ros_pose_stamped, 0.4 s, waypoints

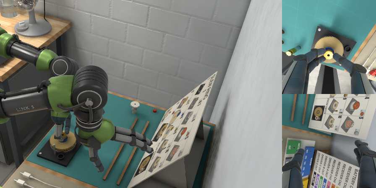R 639 -48 234, 59 19 -78, 75 23 62, 126, tips 0 -75 146, 12 74 147, -12 74 147. L 387 120 62, -1 1 -100, 18 -98 -1, 17, tips 0 18 144, 12 -17 146, -12 -15 147. Camera 736 -550 854, -11 77 -62, 97 23 11
right_pose: {position: {x: 0.6389, y: -0.0475, z: 0.2340}, orientation: {x: 0.558, y: 0.761, z: 0.268, w: 0.193}}
right_gripper: {position: 0.1261}
right_thumb: {thumb_x: 0.0000, thumb_y: -0.0749, thumb_z: 0.1456}
right_index: {index_x: 0.0115, index_y: 0.0737, index_z: 0.1467}
right_middle: {middle_x: -0.0115, middle_y: 0.0737, middle_z: 0.1467}
left_pose: {position: {x: 0.3871, y: 0.1201, z: 0.0623}, orientation: {x: -0.996, y: -0.091, z: 0.005, w: 0.005}}
left_gripper: {position: 0.0170}
left_thumb: {thumb_x: 0.0000, thumb_y: 0.0183, thumb_z: 0.1445}
left_index: {index_x: 0.0115, index_y: -0.0166, index_z: 0.1463}
left_middle: {middle_x: -0.0115, middle_y: -0.0150, middle_z: 0.1468}

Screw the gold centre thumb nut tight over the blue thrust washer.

right_pose: {position: {x: 0.6391, y: -0.0475, z: 0.2340}, orientation: {x: 0.558, y: 0.761, z: 0.267, w: 0.193}}
right_index: {index_x: 0.0115, index_y: 0.0736, index_z: 0.1468}
right_middle: {middle_x: -0.0115, middle_y: 0.0736, middle_z: 0.1467}
left_pose: {position: {x: 0.3887, y: 0.1201, z: 0.0635}, orientation: {x: -0.865, y: -0.501, z: -0.001, w: 0.002}}
left_gripper: {position: 0.0133}
left_thumb: {thumb_x: 0.0000, thumb_y: 0.0175, thumb_z: 0.1443}
left_index: {index_x: 0.0115, index_y: -0.0146, index_z: 0.1453}
left_middle: {middle_x: -0.0115, middle_y: -0.0110, middle_z: 0.1448}
